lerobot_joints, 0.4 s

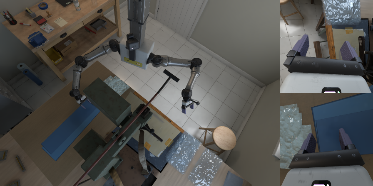R joints 74 45 -85 67 -56 57 -68, 658 -266 57, 19 68 -71, 96 -28 0, 68. L joints 74 110 -75 115 -121 59 75, 363 678 216, 52 46 -72, 79 -57 22, 94. Torso joints 218. Base. Camera 953 357 1527, -39 -11 -91, -38 92 5
{"right_j1.pos": 74.1, "right_j2.pos": 44.8, "right_j3.pos": -84.6, "right_j4.pos": 67.0, "right_j5.pos": -56.5, "right_j6.pos": 56.7, "right_j7.pos": -67.8, "right_grip.pos": 72, "left_j1.pos": 73.7, "left_j2.pos": 110.2, "left_j3.pos": -74.7, "left_j4.pos": 114.6, "left_j5.pos": -120.7, "left_j6.pos": 59.3, "left_j7.pos": 75.1, "left_grip.pos": 100, "t1.pos": 217.7, "forward.pos": 0.0, "left.pos": 0.0, "turn_left.pos": 0.0}

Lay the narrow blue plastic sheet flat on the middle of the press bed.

{"right_j1.pos": 70.8, "right_j2.pos": 40.7, "right_j3.pos": -83.8, "right_j4.pos": 60.7, "right_j5.pos": -56.2, "right_j6.pos": 55.8, "right_j7.pos": -71.8, "right_grip.pos": 72, "left_j1.pos": 73.7, "left_j2.pos": 110.2, "left_j3.pos": -74.8, "left_j4.pos": 114.6, "left_j5.pos": -120.7, "left_j6.pos": 59.2, "left_j7.pos": 75.1, "left_grip.pos": 100, "t1.pos": 217.7, "forward.pos": 0.1, "left.pos": 0.0, "turn_left.pos": 0.0}
